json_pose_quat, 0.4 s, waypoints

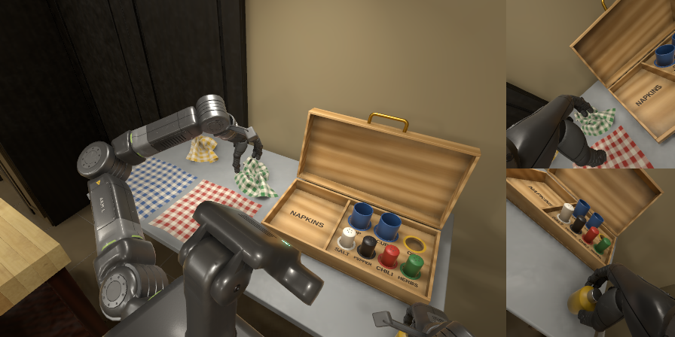R 384 -241 54, 0 0 -100, 99 17 0, 38, tips 15 18 124, 24 71 125, 6 70 125, -10 40 60, -21 39 55. L 499 300 214, 0 0 -100, -100 0 0, 72, tips 15 -3 124, 24 -90 125, 7 -90 125, -10 -41 66, -22 -40 59. Base. Camera -24 -144 724, 61 49 -62, 62 -78 -1
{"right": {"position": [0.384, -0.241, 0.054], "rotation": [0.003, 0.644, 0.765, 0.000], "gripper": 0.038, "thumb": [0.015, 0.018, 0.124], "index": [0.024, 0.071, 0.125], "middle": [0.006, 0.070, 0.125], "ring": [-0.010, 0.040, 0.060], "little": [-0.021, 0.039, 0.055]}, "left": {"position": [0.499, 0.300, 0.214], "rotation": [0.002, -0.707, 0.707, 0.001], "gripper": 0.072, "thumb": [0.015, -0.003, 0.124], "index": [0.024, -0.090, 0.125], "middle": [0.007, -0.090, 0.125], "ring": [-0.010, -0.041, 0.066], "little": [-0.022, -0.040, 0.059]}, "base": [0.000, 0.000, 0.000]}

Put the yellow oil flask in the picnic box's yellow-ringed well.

{"right": {"position": [0.383, -0.241, 0.070], "gripper": 0.023, "thumb": [0.017, 0.042, 0.118], "index": [0.023, 0.059, 0.122], "middle": [0.006, 0.058, 0.121], "ring": [-0.010, 0.040, 0.058], "little": [-0.021, 0.040, 0.053]}, "left": {"little": [-0.021, -0.040, 0.059]}}
